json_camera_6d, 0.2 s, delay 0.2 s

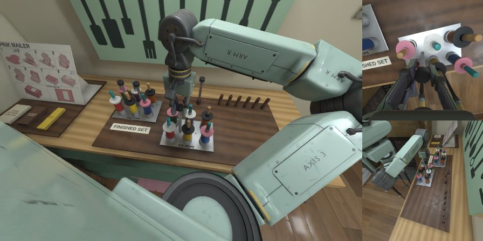R -4 -41 456, 0 62 79, 94 28 -21, 25. Base. Head 26 52. Camera 515, 0 -62 -79
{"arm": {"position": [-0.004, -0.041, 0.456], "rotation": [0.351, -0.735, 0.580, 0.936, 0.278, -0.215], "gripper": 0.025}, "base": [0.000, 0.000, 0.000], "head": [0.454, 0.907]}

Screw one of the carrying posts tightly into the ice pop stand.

{"arm": {"position": [-0.003, -0.041, 0.456], "rotation": [0.959, -0.226, 0.172, 0.284, 0.753, -0.593], "gripper": 0.000}, "base": [0.000, 0.000, 0.000], "head": [0.453, 0.907]}
